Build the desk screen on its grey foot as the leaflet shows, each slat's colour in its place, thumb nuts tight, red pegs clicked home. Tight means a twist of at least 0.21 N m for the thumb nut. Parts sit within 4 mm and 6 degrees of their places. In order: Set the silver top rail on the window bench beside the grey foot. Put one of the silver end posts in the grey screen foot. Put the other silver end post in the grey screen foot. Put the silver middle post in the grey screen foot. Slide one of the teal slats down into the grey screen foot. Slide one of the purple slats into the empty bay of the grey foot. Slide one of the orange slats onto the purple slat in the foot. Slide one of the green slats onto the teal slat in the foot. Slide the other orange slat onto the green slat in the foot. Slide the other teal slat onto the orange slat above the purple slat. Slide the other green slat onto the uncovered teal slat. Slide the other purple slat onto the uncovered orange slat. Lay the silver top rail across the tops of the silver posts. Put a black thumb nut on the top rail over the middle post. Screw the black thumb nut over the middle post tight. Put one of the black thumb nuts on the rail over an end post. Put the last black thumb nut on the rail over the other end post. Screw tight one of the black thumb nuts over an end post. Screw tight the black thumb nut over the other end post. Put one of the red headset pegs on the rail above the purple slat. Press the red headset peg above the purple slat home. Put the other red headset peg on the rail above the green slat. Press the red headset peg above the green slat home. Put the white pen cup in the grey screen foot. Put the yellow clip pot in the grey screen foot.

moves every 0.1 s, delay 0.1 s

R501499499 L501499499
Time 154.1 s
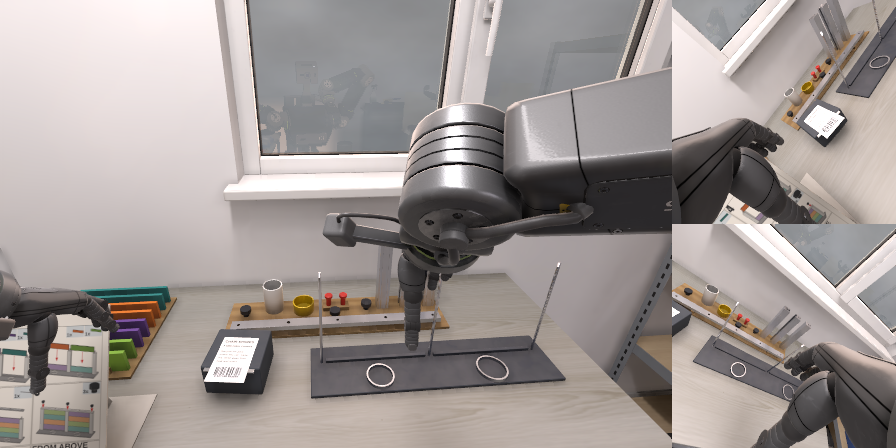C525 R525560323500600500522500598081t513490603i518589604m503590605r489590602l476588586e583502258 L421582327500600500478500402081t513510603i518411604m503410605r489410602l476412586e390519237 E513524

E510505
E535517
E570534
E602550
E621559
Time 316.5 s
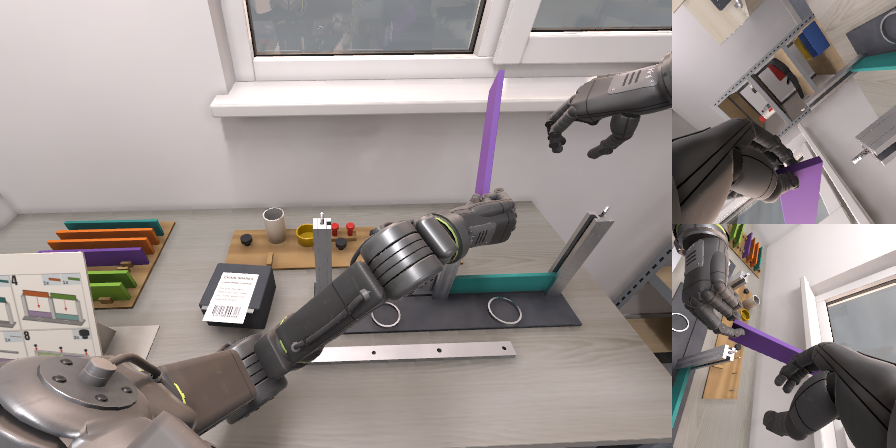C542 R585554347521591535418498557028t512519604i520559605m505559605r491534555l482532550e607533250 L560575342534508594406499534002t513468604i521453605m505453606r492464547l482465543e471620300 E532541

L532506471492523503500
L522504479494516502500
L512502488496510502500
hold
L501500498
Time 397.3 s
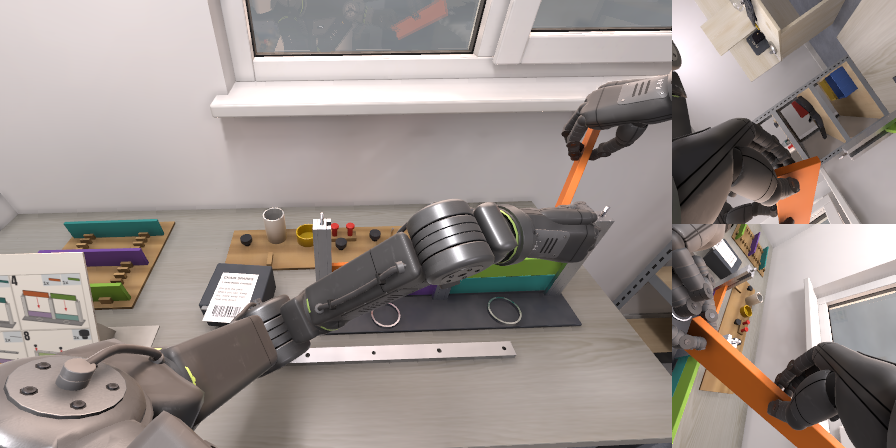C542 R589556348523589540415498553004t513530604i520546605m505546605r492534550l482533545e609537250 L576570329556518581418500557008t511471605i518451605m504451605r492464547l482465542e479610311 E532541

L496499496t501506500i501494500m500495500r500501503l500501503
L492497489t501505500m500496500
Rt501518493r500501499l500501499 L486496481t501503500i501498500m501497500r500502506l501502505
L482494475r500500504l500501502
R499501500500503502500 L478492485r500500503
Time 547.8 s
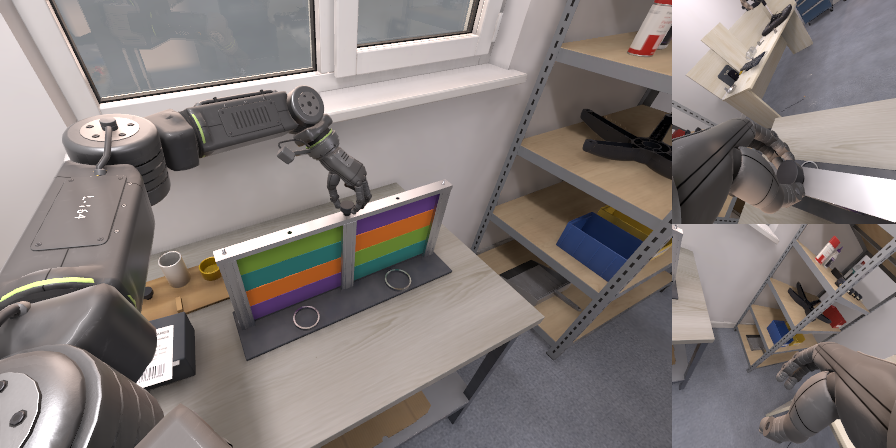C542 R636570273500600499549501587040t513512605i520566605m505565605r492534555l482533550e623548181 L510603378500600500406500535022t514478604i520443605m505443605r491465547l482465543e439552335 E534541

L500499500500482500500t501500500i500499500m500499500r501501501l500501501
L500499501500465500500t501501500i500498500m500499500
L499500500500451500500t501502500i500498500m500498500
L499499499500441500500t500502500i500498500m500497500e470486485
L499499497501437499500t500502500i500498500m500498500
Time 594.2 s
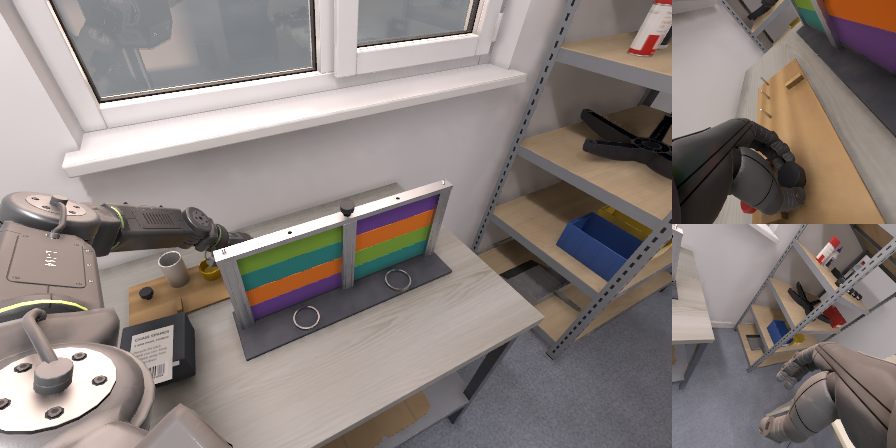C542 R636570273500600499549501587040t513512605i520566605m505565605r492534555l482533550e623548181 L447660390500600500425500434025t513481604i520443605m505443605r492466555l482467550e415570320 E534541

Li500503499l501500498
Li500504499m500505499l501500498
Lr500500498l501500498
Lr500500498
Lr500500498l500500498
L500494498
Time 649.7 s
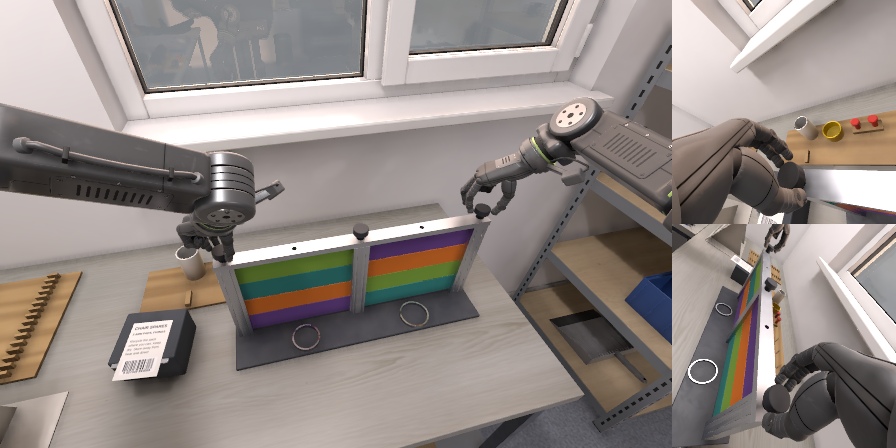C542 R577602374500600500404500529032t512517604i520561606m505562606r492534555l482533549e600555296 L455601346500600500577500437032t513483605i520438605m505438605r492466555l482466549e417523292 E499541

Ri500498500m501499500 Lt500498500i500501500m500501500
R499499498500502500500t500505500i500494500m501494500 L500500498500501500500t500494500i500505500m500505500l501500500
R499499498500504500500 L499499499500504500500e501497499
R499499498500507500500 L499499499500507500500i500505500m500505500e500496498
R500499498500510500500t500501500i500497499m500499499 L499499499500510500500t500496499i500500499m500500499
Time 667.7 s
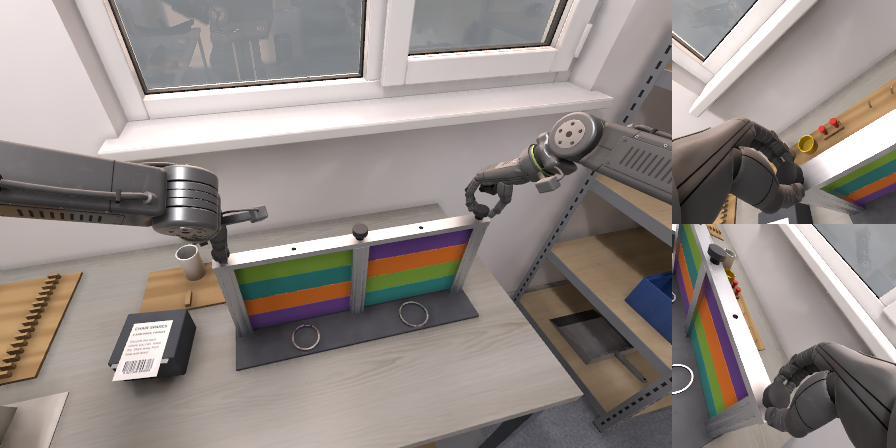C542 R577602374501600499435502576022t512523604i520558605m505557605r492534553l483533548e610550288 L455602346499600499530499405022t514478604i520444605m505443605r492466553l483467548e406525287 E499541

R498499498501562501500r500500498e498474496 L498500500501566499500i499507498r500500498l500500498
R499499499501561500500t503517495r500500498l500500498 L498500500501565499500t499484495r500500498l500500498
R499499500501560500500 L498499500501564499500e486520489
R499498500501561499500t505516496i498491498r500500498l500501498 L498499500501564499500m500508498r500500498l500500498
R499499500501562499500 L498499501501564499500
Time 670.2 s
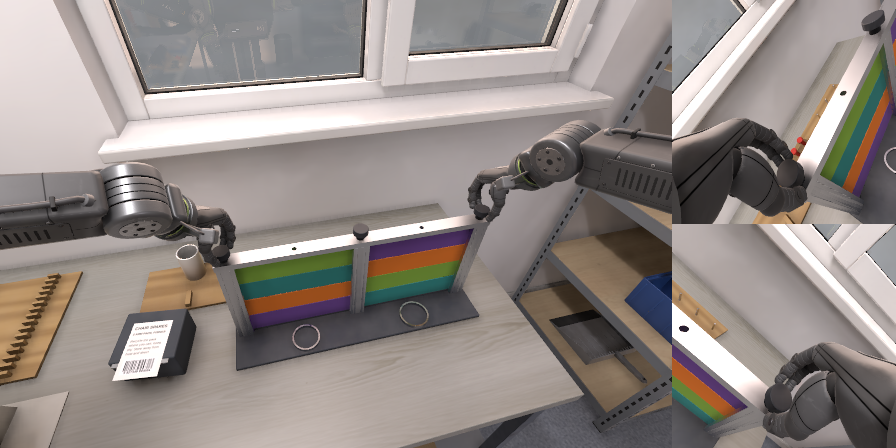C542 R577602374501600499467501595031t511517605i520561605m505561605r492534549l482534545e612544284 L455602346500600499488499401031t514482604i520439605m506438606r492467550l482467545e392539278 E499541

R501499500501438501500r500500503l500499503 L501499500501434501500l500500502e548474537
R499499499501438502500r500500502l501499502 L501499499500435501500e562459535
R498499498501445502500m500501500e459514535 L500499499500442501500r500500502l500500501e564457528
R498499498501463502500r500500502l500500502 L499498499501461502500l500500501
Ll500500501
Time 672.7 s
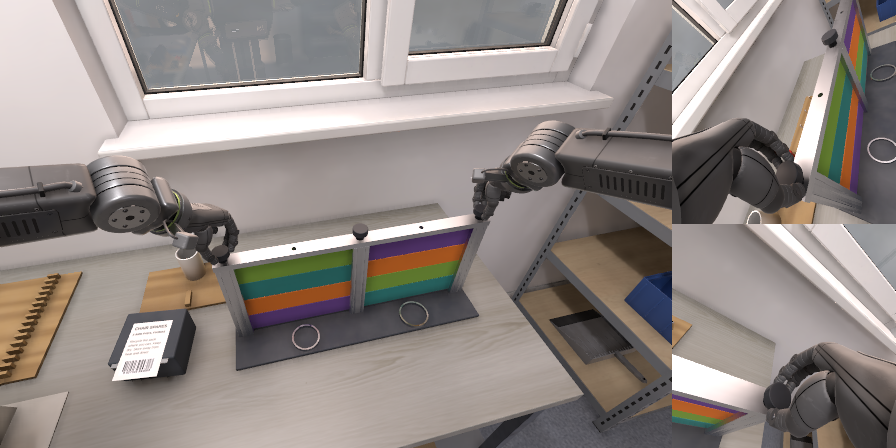C542 R577603374499600499521501598022t511523604i520558605m505557605r492533551l482533546e609539286 L455602346498600499445498416022t514478604i519444605m505443605r492467550l482467546e391538277 E499541

R499498500501563499500e456490531 L498500501500566498500
R499498501500544499500t505517495r500501498l500501499 L499500501500568498500t497486495r499499499l500499498
R499498501500523498500 L500499501500563498500
L500499500500544498500
R500498500
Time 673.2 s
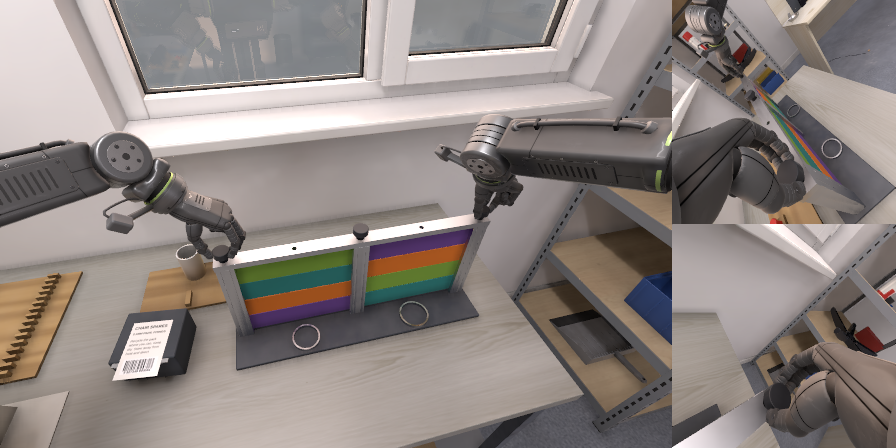C542 R577602374499600500577500564022t511522604i520557605m505556605r492534548l482534544e597536296 L455602346499600500400499493022t516478604i520443605m505443605r492466548l482466543e394549283 E499541

Lt495486496r500499499l500499499
Ri499491498r500501499l500501499
hold
Rt505516495i499492498 Lt497488497m500507498
R500498500500494500500t502507498i499496499m500497499 L500499501500494500500t499494499i500503499m500503499
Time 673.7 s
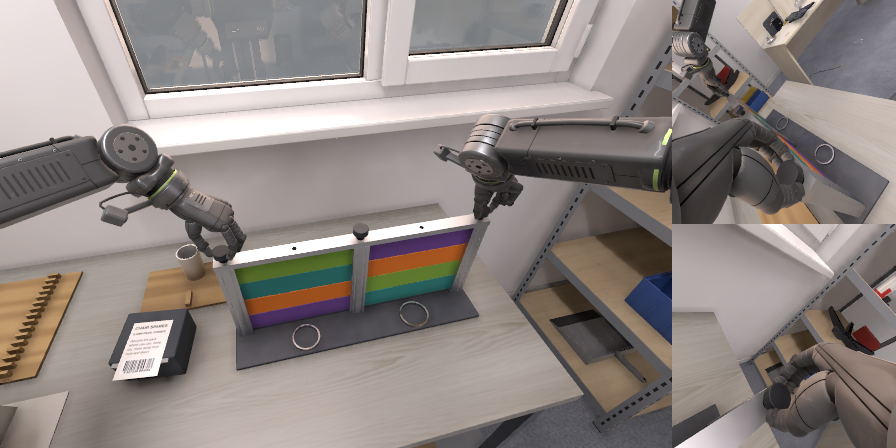C542 R577602374500600500578500563022t511522604i521557605m505556605r492535547l482535543e596536296 L455602346500600500400500505022t514478604i520443605m505443605r492465547l482465542e396551285 E499541

R500499500500485500500t500499500i499500500m500501500r500499501l500499501 L500499501500485500500t501500500i500499500m500499500
R500499500500469500500i500501500 L500499501500469500500t500501500e488492486
R499499500500452500500t500499500i500502500m500502500e533512479 L499500500501452500500t500502500i499498500m500498500
R500499499500440500500t500499500i500503500m500502500 L500500499501441500500t499502500i500498500m500498500
R501499498500434500500t500497500i500504500m500503500 L500498498501436499500
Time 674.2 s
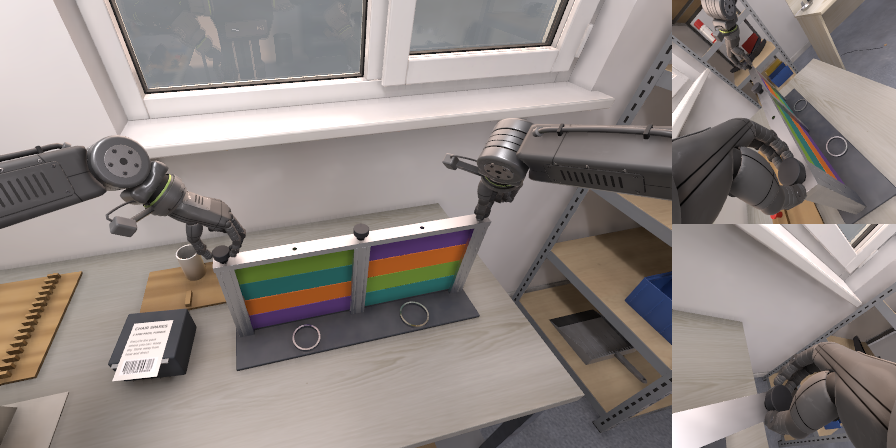C542 R576603374500600499549501587026t511520605i520559605m505558605r492534548l482534544e602537291 L455603346498600500406498467027t515480604i520440605m505441605r492465547l482465542e393549281 E499541

R502499498501433500500i500501500m500503500 L502498497501436499500
R502499499501433501500 L501498498501436499500m500499500r500500501l500500501e501489498
R502499500501433501500r500500501l500500501 L501498499501435499500t499501500r500502502l500501503
R502499501501432501500t501499500i500501500r500500503l501499502 L500498501502434499500
R500498501501431501500r500499503l501499504 L500498501502432499500r500500502e527489529
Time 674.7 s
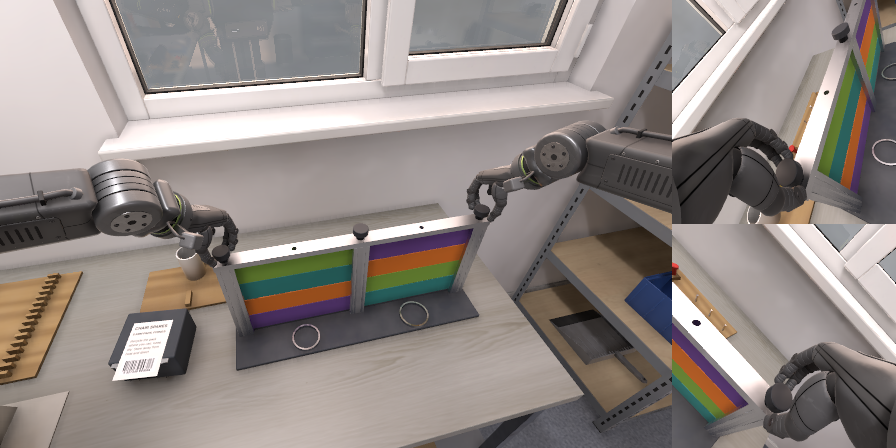C542 R577602374501600498456502590031t511517604i520560605m505562605r492534549l482534544e612545284 L455602345499600498469498405030t514482604i520440605m505439605r492466549l482466544e390542276 E499541

R500499500501430502500t501500500r500500505 L501498501502432500500i500499500r500500502l501501502e540477536
R498499499501442502500t501500500l500500503e457515536 L501498500501432501500t499501500m500499500l501501502e555461539
R498499498501463502500l500500502 L500499500500432501500r500500502l501501503e568451536
Rr500500502 L499498499501443502500r500500502l500500503e563456527
Rl500500501 L498497498501463502500
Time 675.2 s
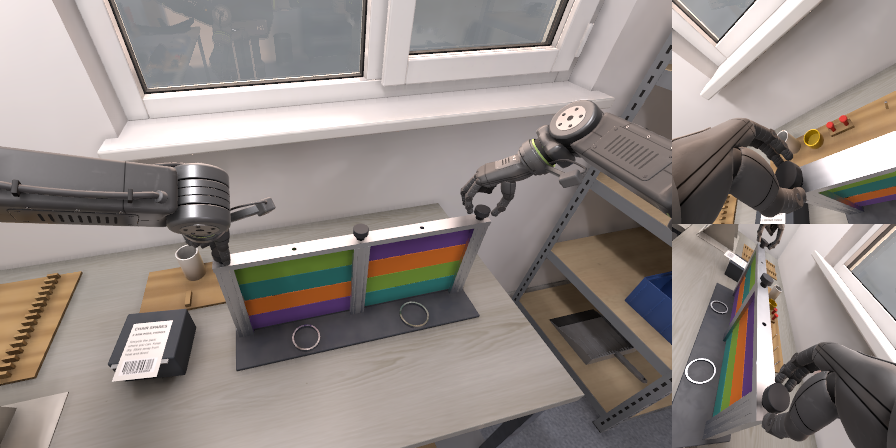C542 R577602374500600500405500531033t512517605i520562605m505562605r492534554l482533549e601554295 L455603346501600499561499421032t513483604i520439605m505438605r492467552l482467548e406531288 E499541

Rl500500501 Lr500500502
Ll500500501
Lr500500502
L499500499
hold
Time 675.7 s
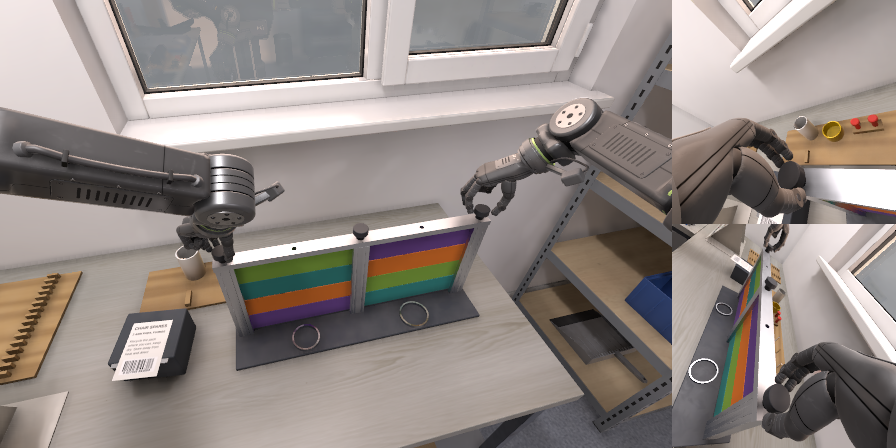C542 R577602374500600500404500529033t512517604i520562605m505562605r492534555l482533550e600554296 L455602346500600500577501436032t513483604i520439605m505438605r492467554l482467550e416524292 E499541

hold
hold
R499499497 L500499498
hold
hold
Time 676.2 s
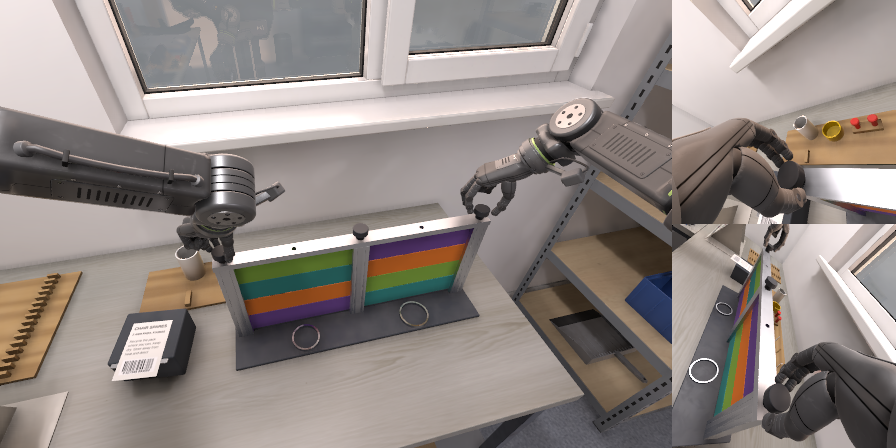C542 R577602374500600500404500530033t512517604i520562605m505562605r492534555l482533550e600554296 L455602346499600500577501436032t513483604i520439605m505438605r492467555l482467550e416524292 E499541

hold
R500499498500502500500t500503500i500497500m501497500 L500499499500502500500t500498500i500502500m500502500e502496500
R499499498500504500500t500505500i500495500m501495500 L499499499500505500500t500496500i500504500m500504500e503492498
R499499498500508500500t500505500i500495500 L499499499500508500500t500496500i500504500m500504500e503489496
R499499498500514500500t500502500i500498500m500498500 L499499498500514500500t499496500i500504500m500504500
R500499498500532500500t501505499i499498499m499498499 L500499499500531499500t500498500i499500500m500501500
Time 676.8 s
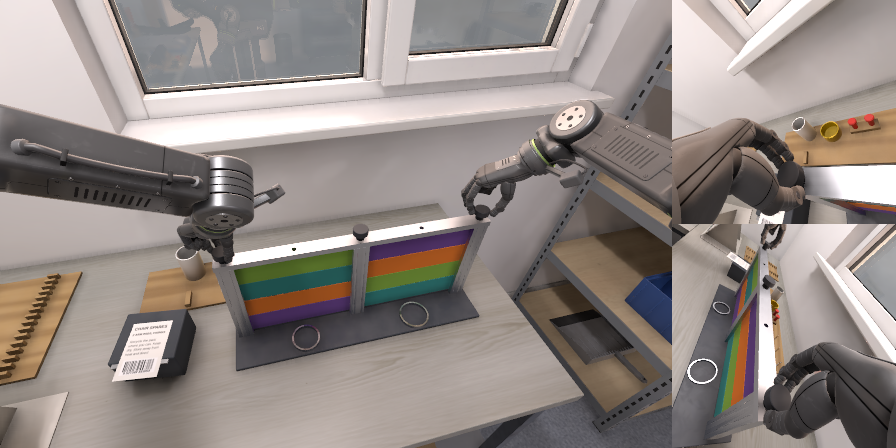C542 R577602374500600500406500533026t512520605i520558605m506558605r492534555l482533550e602554294 L455602345499600500574500433026t513480604i520442605m505441605r492467555l482467550e417522292 E499541

R500499499500549499500t502511497i499495499m499495498r500500498l500500498e530482473 L500500499500550499500t500491498i499503499m500503499r500499499l501500499e454519478
R500498498501561500500t502517495i498491498m499492497l501500498 L500500498500562499500t501485496i499506498m500506498r500500497l501500498e439539472
R499498498501565500500m500492497r500500497 L498500498500565500500t500484495i499507498m500508497e438549469
R498498498502564501500t501515496i498489497m500491497l501500498e505470489 L497499499501565500500t500484495i499509498m500510496r500500498l500500498
R498498498501564501500r500500498 L498500499501565500500r500500498l500500498e464533473
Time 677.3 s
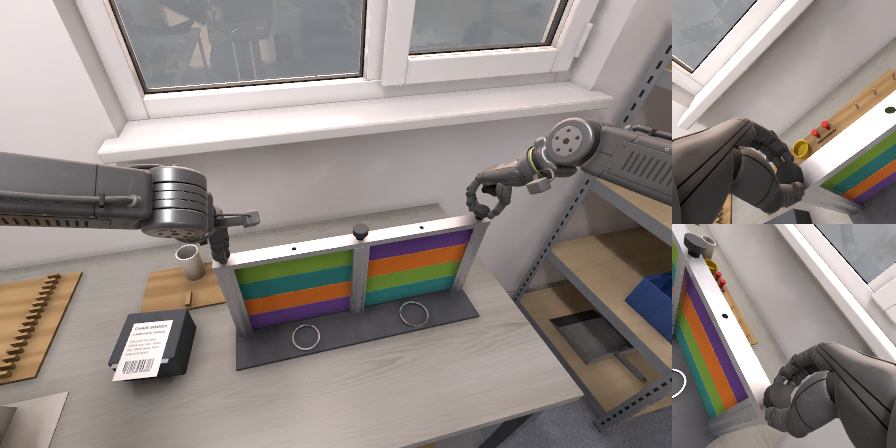C542 R577602374501600499446502584022t512523604i520558605m505558605r492534553l483533548e612546285 L456602345500600499518499402022t514477604i520443605m505442605r492466553l482467548e400530283 E499541

R499498499502563501500r499500498l500500498 L498500499501565499500t498485496m500510497r500500498
R499498499501563500500r499500498l500500498 L498500499500564499500r500500498l500500498
R499498499501563499500 L498499500501563499500
R500498499501565499500t503515495r500500498l500500498e461489529 L498499501501564499500r500500498l500499498
R500498499501560499500 L499499501500566498500
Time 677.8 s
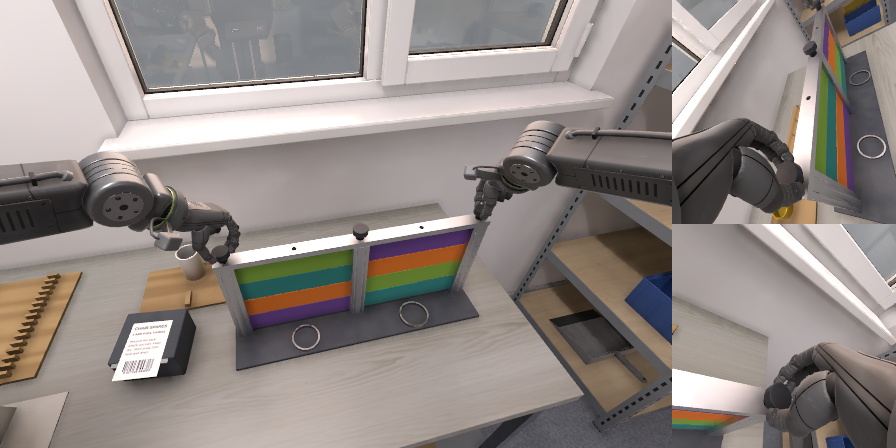C542 R576602373499600499533501595022t511523604i520558605m505557605r491533550l482533545e607537288 L455602345498600499432498427022t514477604i519444605m506442605r492467550l482467546e390540276 E499541

R500498499500542499500 L499499500500569498500e522523532
R500498499500522499500 L500499500500565498500t497485495i499508498m499509497r500499499l500499498
R500498499r500501499l500501499 L501499500500545498500
hold
hold
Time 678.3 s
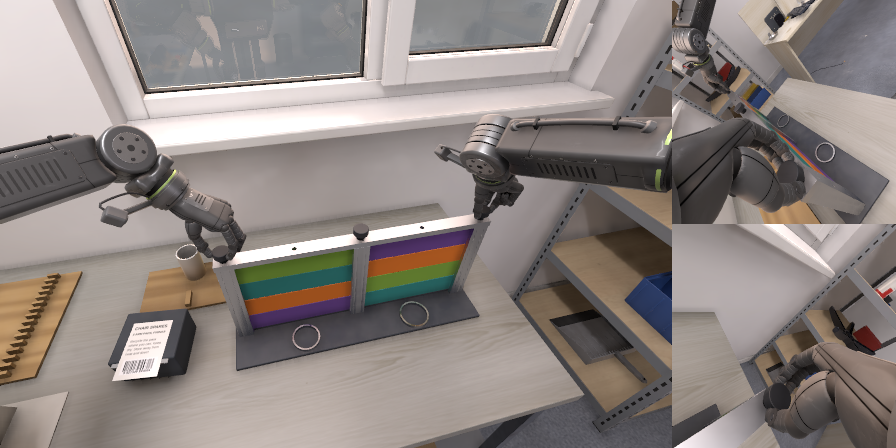C542 R577602373500600500578500563022t512522604i520557605m505556605r492533549l482533544e596536295 L455602345499600501400499508022t516477604i520443605m505443605r492466548l482465543e397549285 E499541

Lt495484495r499499499
hold
Rt502516496r500501499l500501499
hold
hold
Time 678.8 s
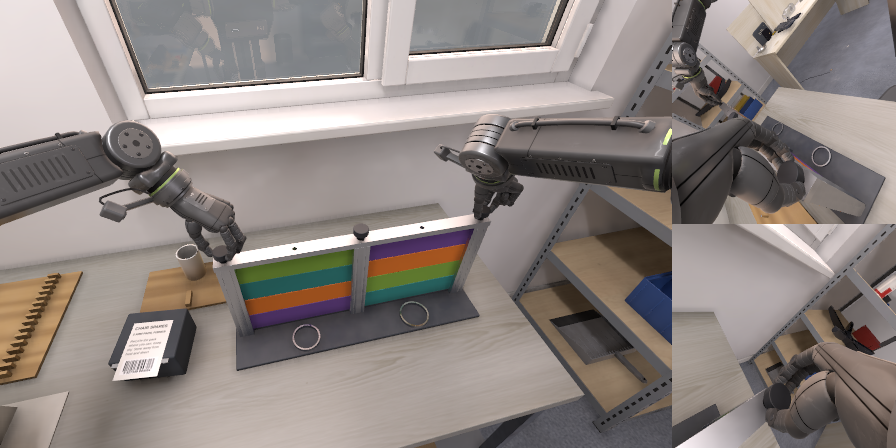C542 R577602374500600500578500563022t512522604i520557605m505557605r492535548l482534543e596536295 L455602345500600500401500514022t515478604i520443605m505443605r491465547l482465543e398549287 E499541

R500497500
Rr499501500
Lt494485495r500499499
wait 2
R501498499500492500500t502511497i499494498m500495498 L500499500500492500500t496490497i500505499m500506498
R501498499500481500500t500503500i500499500m500499500 L500499500500481500500t500497500i500501500m500501500
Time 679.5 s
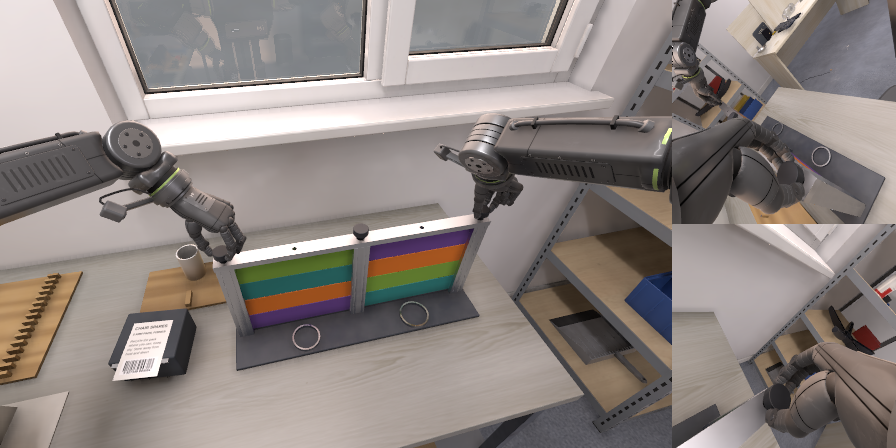C542 R577602374500600500578500563022t512522604i520557605m505557605r491536547l482535542e596536296 L455602345499600500401499514022t514478604i520444605m505443605r491464547l482465542e398549287 E499541

R500498499500462500500t500499500i500501500m500501500e528508483 L500499500500462500500t501500500i500499500m500499500e484490481
R500498499500447500500t499499500i500502500m500502500 L500499500500447500500t501501500i499498500m500499500
R500499499500439500500t499499500i500502500m500502500 L500500500500438500500t501502500i499498500m500498500
R501499498501437500500t499498500i500503500m500503500 L501499498501437499500t500503500i499498500m500498500e490473480
R501499499501438501500t500497500 L501499498501438499500m500498500e495478487
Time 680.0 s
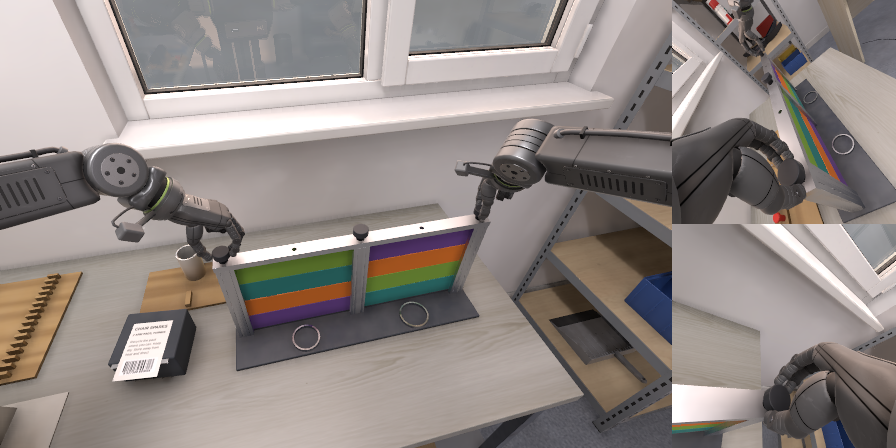C542 R577602374500600499527501596027t512519605i520559605m505559605r491536547l482535542e606539289 L455603346498600499412498453027t515480604i520440605m505441605r491464547l482465542e391545279 E499541

R501499499501439501500r500500501l500500501 L501498498501439499500e498492495
R501499500501438501500l500499503 L501498499501438499500r500501502l500500501
R501499500501436501500r500498505l501498503 L500498501502434499500r500501503l500500502
R500499500501433502500t501500500r500499503l500499503 L500498502502431499500r500501503e524490526
R500500500500431502500m500501500r501498504 L500498501502429500500e536481534
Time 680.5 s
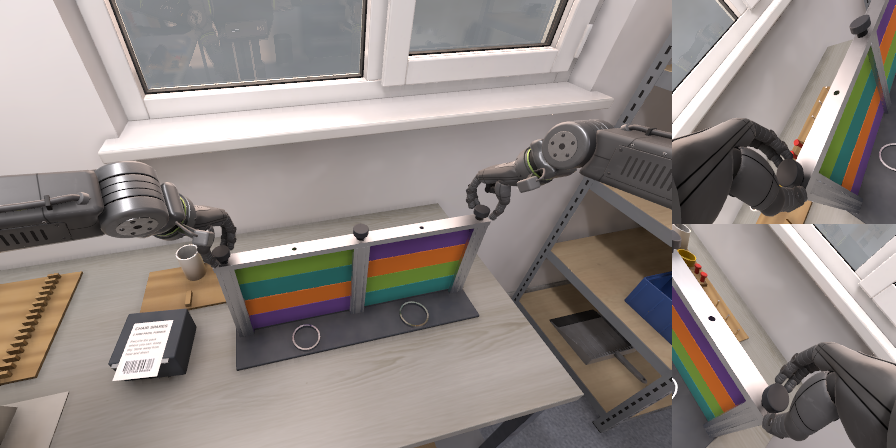C542 R577602374502600499441502581032t512517605i520561605m505561605r491535550l482534545e612547285 L455602345499600498482498402031t515482604i519439605m505439605r491465549l481465544e391540277 E499541

R499500499501439502500r501499503l500500501 L501498500502429501500t499501500r500501502l500500501e552466539
R498499498501460502500l501500501 L500499500501429501500i500499500r500501504l501502503e567455538
R498499497501481501500r500500503l501499503 L499498500501439502500t498501500l500501503e566456530
R499499497l501499503 L499497499501460502500r500500504
L499496498r500500502l500500502
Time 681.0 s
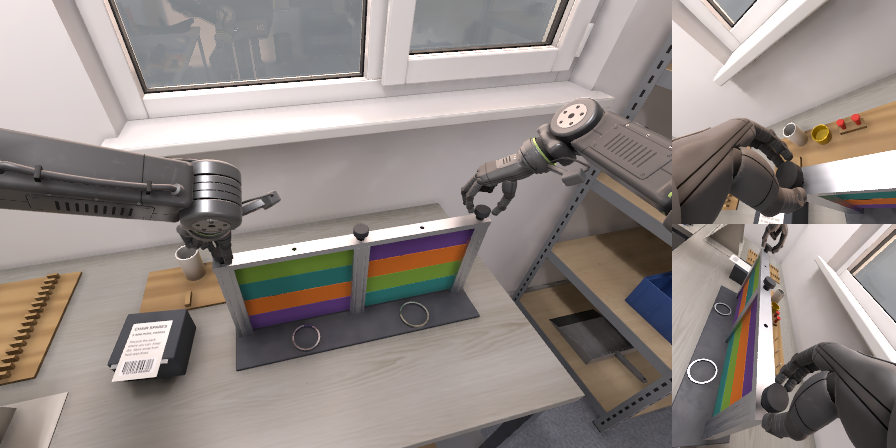C542 R577602374499600500404499529032t512517605i520561605m505562605r492533554l482533548e600555295 L455602345501600500570499429032t513483604i519438605m505439605r491466553l482466547e411527290 E499541

Lr500500502
Rl500500501
Ll500500501
hold
hold
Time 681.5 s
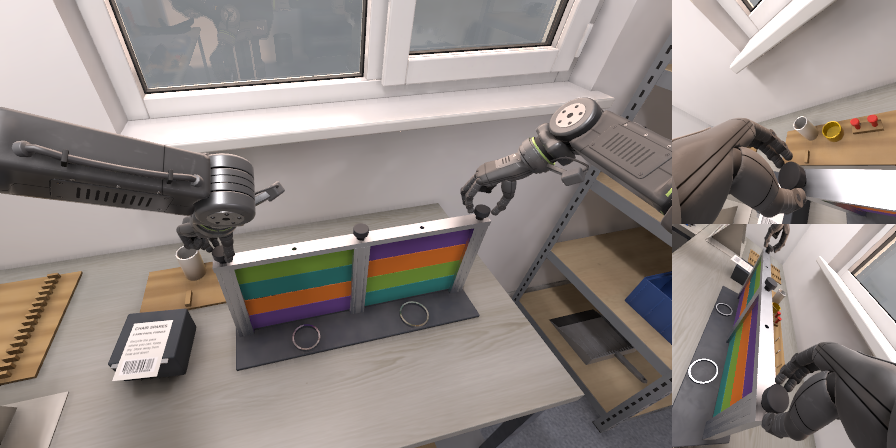C542 R577602374500600500404500529032t512517605i520561605m505562605r492533555l482532550e600555296 L455602346500600500577501436032t513483604i519438605m505439605r491466555l482466549e416524292 E499541

L500499498500499500500
R499500497
hold
hold
hold
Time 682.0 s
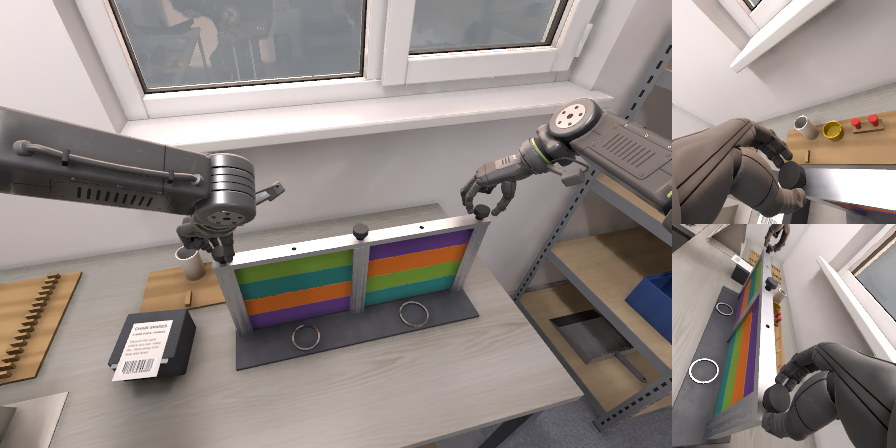C542 R577602374500600500404500529032t512517605i520561605m505562605r492533555l482532550e600555296 L455602346499600500578501437032t513483604i519438605m505439605r491466556l481466549e416524292 E499541

R500499499500502500500t500503500i500498500m500498500 L500500499500503500500t500498500i500503500m500502500l501501501e503496500
R499499498500505500500t500506500i500495500m500495500 L500500499500505500500t500495500i500505500m500505500e504494499
R499499498500508500500 L499499499500509500500i500505500m500505500e500494497
R499499498500514500500t500504500i500496500m501495500 L499499499500514500500t500496500i500504500m500504500
R500499499500531500500t501506498i500498499m500499499e522489482 L499499499500531499500t500497499i500502499m500501499
R500499499500549499500t502512497i499495499m500496498r500500498l500500498 L499500499500549499500t500490498i500505499m500504498r500500498l500500498e457516478
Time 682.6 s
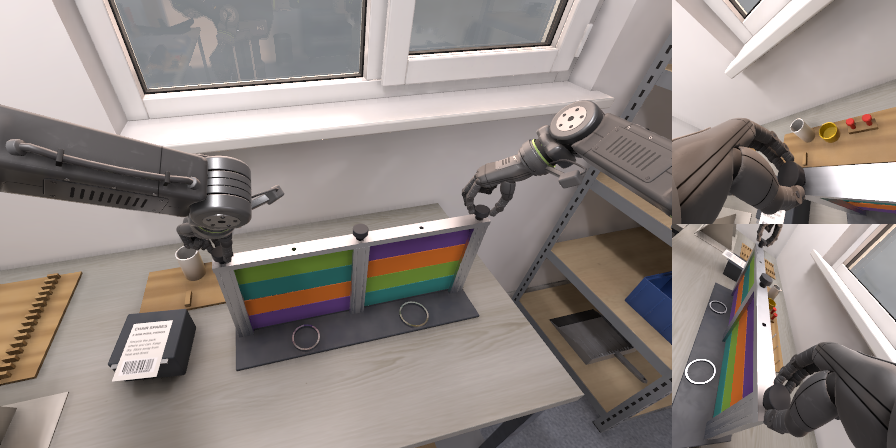C542 R577602374500600500407500537025t512520605i520558606m505558605r492533555l482532550e603554294 L455602346499600500572500430025t513480605i520442606m505442606r492466556l482467550e416522291 E499541

R500499498500562499500t503518495i499492498m499493497l501500498 L500500498500562500500t500483495i499507498m500507497e441534471
R498498497501565500500i498491498m500494498r500500497 L499499498500566500500t500483495m500508497r500500497l501500498e440545469
R497499498502564501500t502516495i498488497m500492498l501500498e506472488 L498499499501566500500t500483495i499509498m500510497l501500498
R498499498502564502500r500500498 L497500499500565500500r500500498e463533472
R499499499502563501500t505516495r500500498l500500498 L498500499500564499500t498484496r500500498l500500498
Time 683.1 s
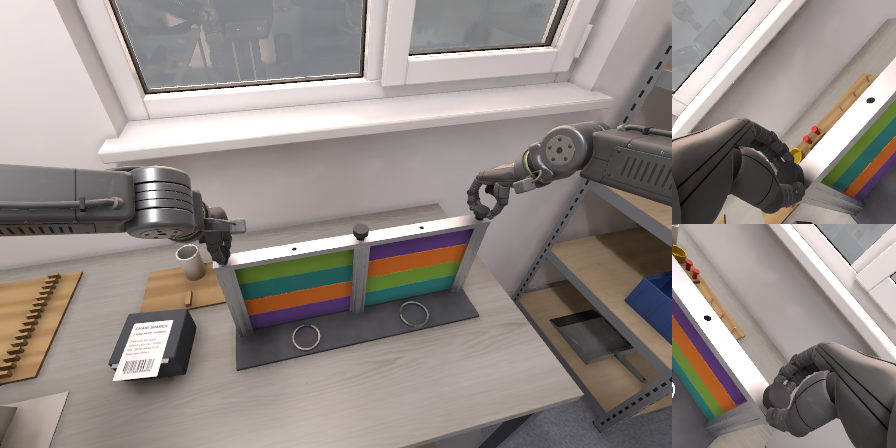C542 R577603374501600499462502592022t511523604i520558605m505557605r492533553l483532548e612543285 L455602346499600499499499400022t515478604i519443605m505443605r492466553l483467548e396534281 E499541

R499498500501563500500i498490497m500492497r500500498l500500498 L498500499500563499500t496484495r500500498l500500498
R499498500501564499500e468485524 L498499500501564498500
R500498500500566499500t508517495r500500498l500500498 L499499500501565498500t492485495i499510497r500500498l500499498
R500498500500561499500 L500499500500568498500t489486495r500500498e511524520
R499498499500542499500t513517495r500501498l500501499 L500499499500570498500
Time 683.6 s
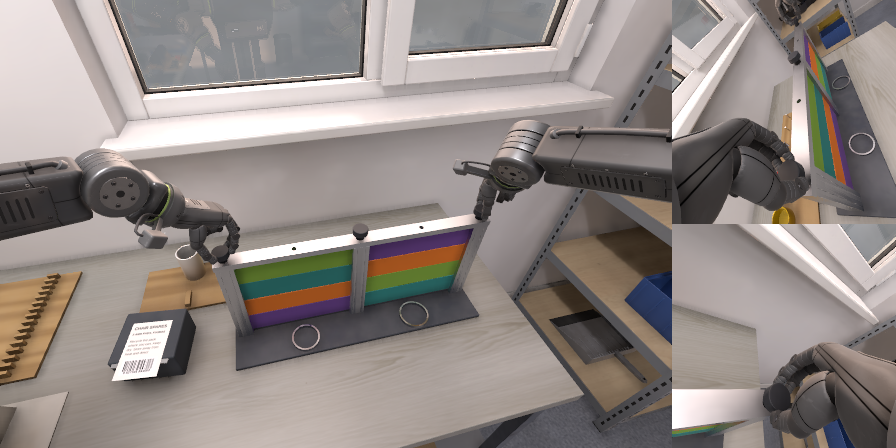C542 R577602374499600500549501587020t506524603i520557605m505556604r492533550l483533545e603536290 L454602346498600499420498440020t521476604i520443606m504445605r492467551l482467545e390543277 E499541

R497498500500522499500t514517495m500496499l500501499 L501499499500565498500t487486495i499511497m501507497r500499498l500499499
R497498500 L501499498500545498500
Rt516515496m500499500r499501499l500501499 L500499499500524498500
Rt515512497i499492499 Lt486486495i499506498m501508497r500499499l500499499
Rt513510498i499493499m499500500 Lt487487496i500503499
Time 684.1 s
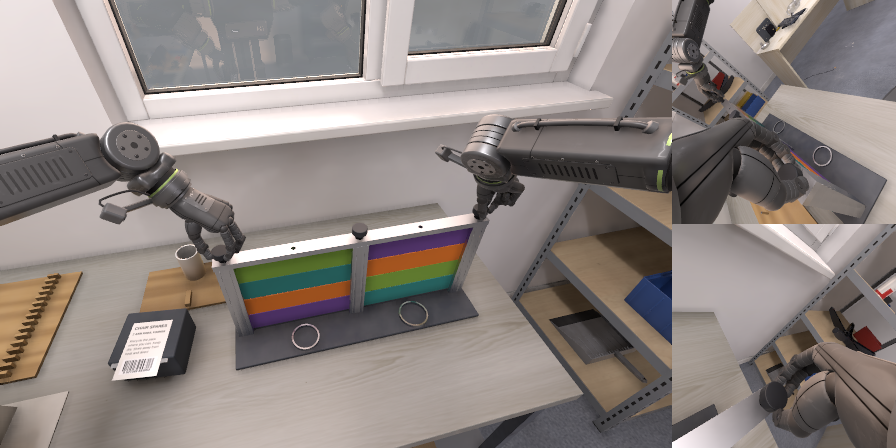C542 R577602374500600500577500564016t506526603i520557605m505553604r492534548l482534544e596536296 L455602345500600500401500512017t520476604i520447605m505444605r492466548l482466544e397550287 E499541

Rt511507498r500501499l500501499 Lt488488496i500502499m500508497
Rt509503500i498494499m500502501 Lt488489496m500507497r500499499
Rt508502500i499495499l500501500 Lt493491498i500501500m500505499
R497499501500499500500t504501500i500498499m500501500l500500501 L500500502500498500500t495496499m500503499
R497500501500496500500t499502499i501500500m500499499r500499501 L500500502500496500500t500501500i500501500m500501500r500501500
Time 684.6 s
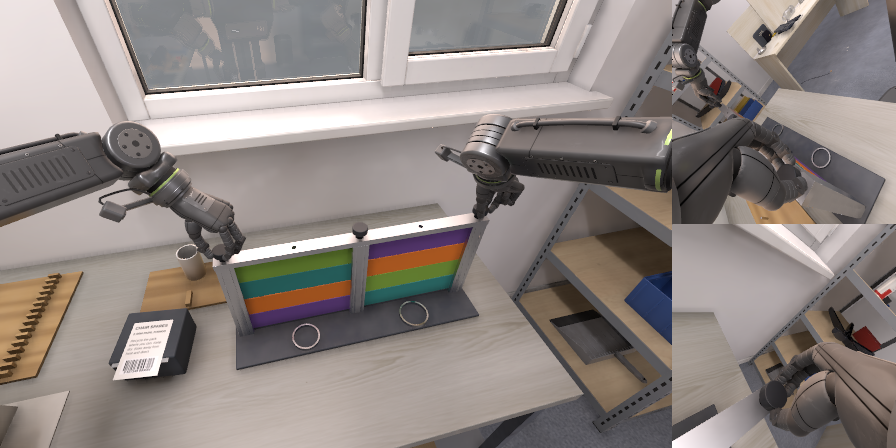C542 R577602374500600500577500564020t508524604i520559606m505555605r492535547l482535543e596536296 L455602346500600500401500514017t520475604i520447604m505443605r492464547l482465543e397550287 E499541

R498500501500490500500t500501499i501501500m500500499l500499500 L499500502500490501500t499502500i499500500m500500499e496495495
R498500501499483500500t501500500i500502500m500501500 L499501502500483501500t498502500i500499500m500499500
R498500501499475500500t502500500i500503500m500502500 L499501502500473501500t497503500i499498500m500498500
R498500500499468500500t502498500i500504500m500503500e523511486 L499502501501465500500t498504500i500498499m500497500
R499501499500464500500t505495501i500502500m500506501r500500502l500500502 L499501499501460500500t498503500i499498499m500497500e484487479
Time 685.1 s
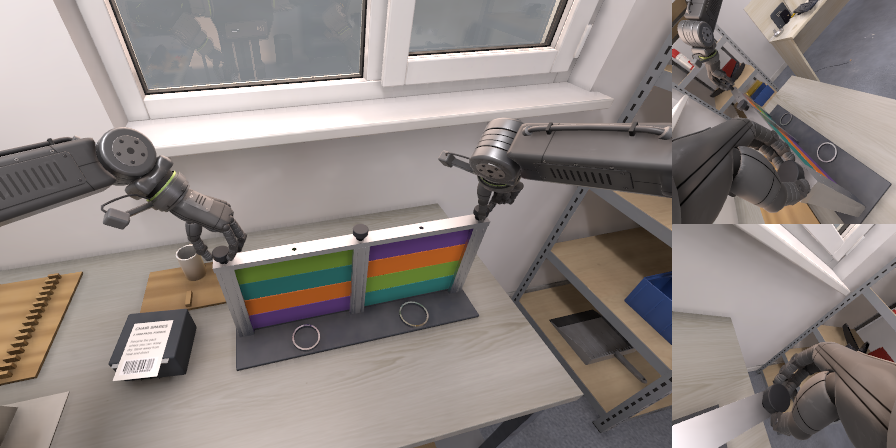C542 R577603374500600500562500578025t505522604i520561606m504557604r492534548l481534543e600536293 L455603346499600499400499493024t520479604i521443605m505441605r492465547l482465543e395549285 E499541

R500501499500462500500t507495501m501506501r500499505l501499503 L499501498501459499500
R501500499501470500500t507495501i499499500m501504501l501499505 L500500498501468499500
Rt503498500m501501500 L501499498500481499500
Rt501500500m500499500r500500502l500500503 L501499499i500501500
R500500499r500500502
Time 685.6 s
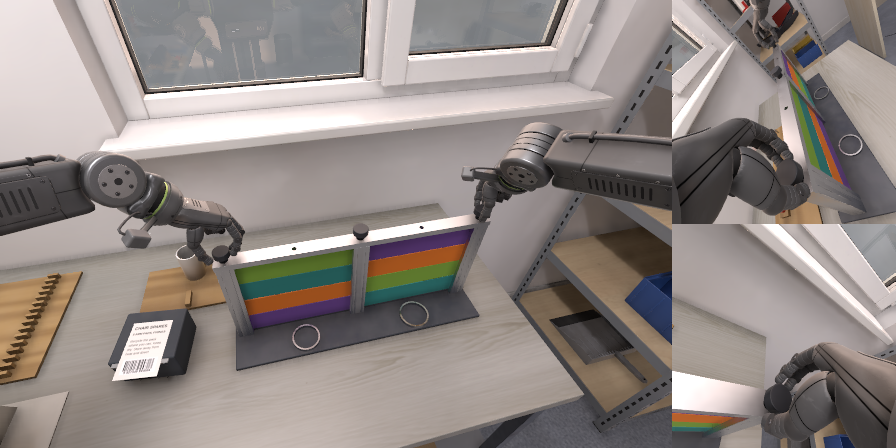C542 R577603374500600500525500597034t513516604i520562606m505563605r492533553l482533548e608540287 L455603346500600500414500449029t519481604i520441604m505439605r492465547l482465543e390544277 E499541

Li500501500
Rl500500501
Rt500504500i500495500m500496500r500500501 Lt494498501i500501501m500504500r500501509l501503507
Rt500505500i500494500m500495500 Lt494497501i500502501m500505500
Ri500494500m500495500 L499500499t495496500i500503501m500505500
Rt500502500i500495500m500495500 Lt498498500m500503500
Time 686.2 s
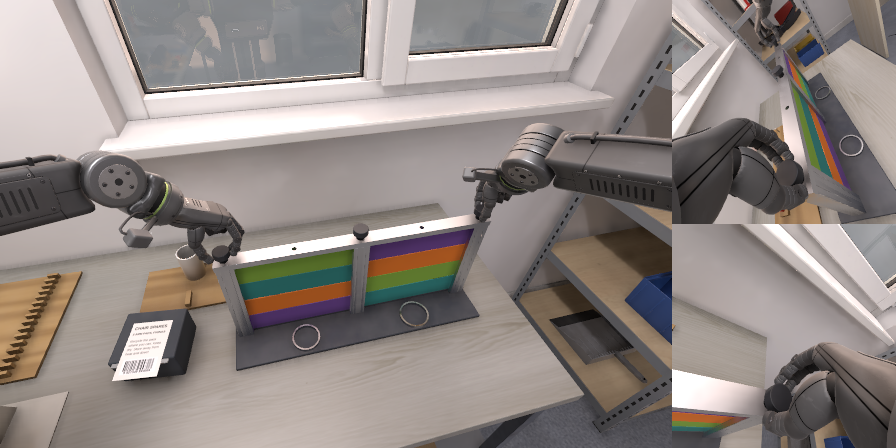C542 R577603374500600500524500597027t513519604i520558606m505559605r492533555l482533549e609540287 L455603346500600500414500449026t515480605i520442605m505441605r492467553l482467548e390544277 E499541

Rt500510497i500493498m500496498 Lt500482495i499508498m500508497r500499499l500499500
Rt502525491i498486495m500489495r500500498l501500498 Lt502469487i498515494m499514493r500500497l500500498
R499500498500501500500t504538482i497480492m499483492 L500500499500501500500t504461480i497520492m499518491
R499499498500504500500t505538481i497480492m499483492r500500497 L500499499501504500500r500500498l501500498
R500499499500507500500i497478492m499482492l500500498 L500499499501507500500i497520492m500519491r500500498l501500498
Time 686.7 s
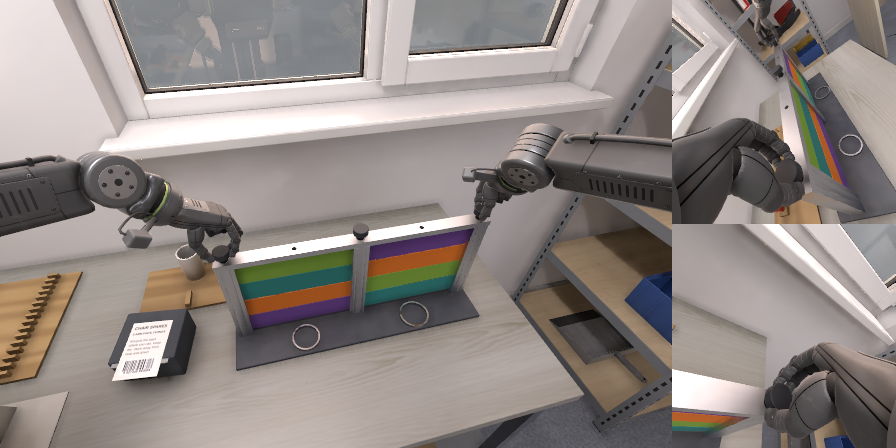C542 R577603374500600500525500597021t513522604i519556605m505556605r492533554l482533548e609540287 L455603346500600500414500449021t515477604i521444605m505444605r492466553l482468548e390544277 E499541

R500499499500509500500r500500498 L500499499500509500500r500500498
R500499499500510500500t505536482m500483492r500500498l500500498 L500499499500510500500t502465482i497520493m499518492r500500498l500500498
R501499499500510500500t506534484i499480492m501484493r500500498 L501499498500510500500t500468485i496518494m498516493r500500498l500500498
R501499498500510500500t506531487i500482494m501486494r500500498l500501498 L501499498500510500500t499470487i496517494m499514494r500500498
R501499498500510500500t507528489i500485495m501488495r500500498 L501499498500510500500t498474489i496516495m501512495r500500498l500499498
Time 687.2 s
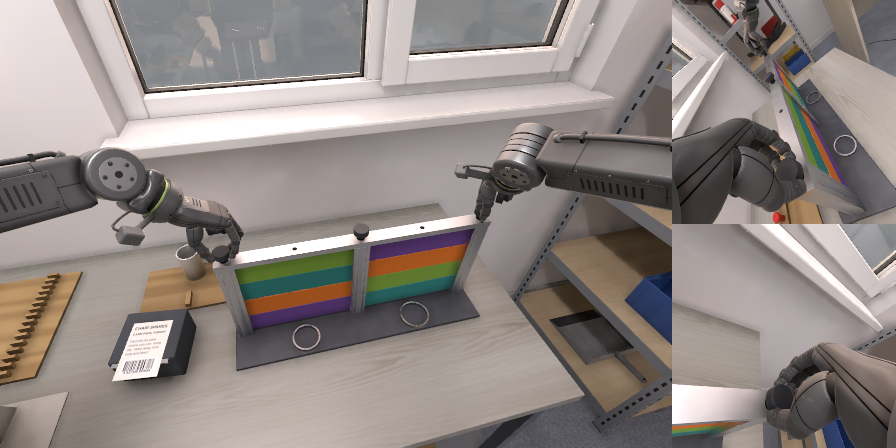C542 R577603374500600500537500593021t510522604i519555605m505556605r492533551l482533546e607540288 L455603346500600500408500461020t517476604i521443605m504445605r492466550l483467545e391546278 E499541

R500499498500510500500t506525491i498487495m499489495r500501498l500501498e491496507 L501499498500510500500t497475490i497515495r499499498
R500499499500510500500t506516495i497491497m499493497r500501498 L501499498500511500500t496476491m500511496
R500499499500510500500t507515496i497492497 L500499498500511500500l500499499
R501499498500510500500t508517495i498491497m500492497r500501499l500501499 L500499498500511500500t495476491r500499499
R501499498500510500500t509524492i498487496m500488496 L501499498500510500500t495474490
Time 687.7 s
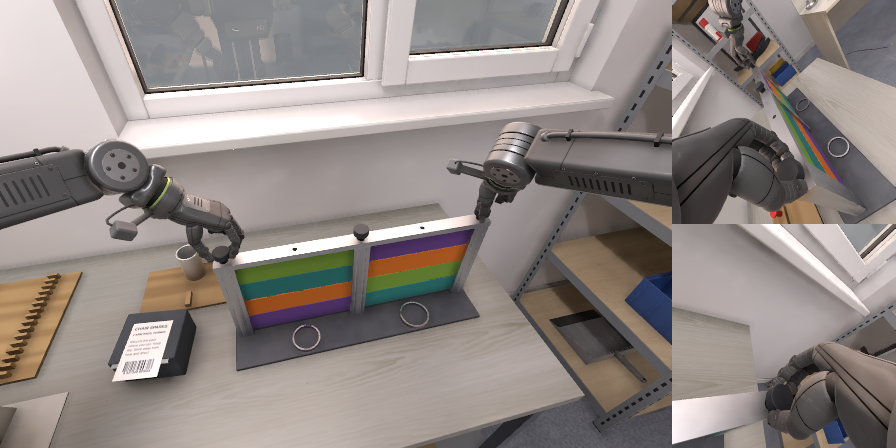C542 R577603374500600500550500587022t509522604i520555605m505557605r492534548l482535543e605539290 L455603346500600500403500474021t519477604i520443605m504445605r491466548l482466543e392547280 E499541

R501499498500510500500t511533486i497483494m499484494 L501499497500510500500t495472488i498517494m500511495r500499499l500499500
R500499498500510500500t511535484i496482493m499483493r499501499 L500499497500510500500t494470487i498518494m500512495r500499499
R500499498500511500500t512533485 L500499497500511500500
R501499498500511500500i496483494m499484493 L500499497500511500500t493469486i498520493m501513494e507500508
R501499498500511500500t514531486i497484494m499485493r500501500 L500499498500511500500
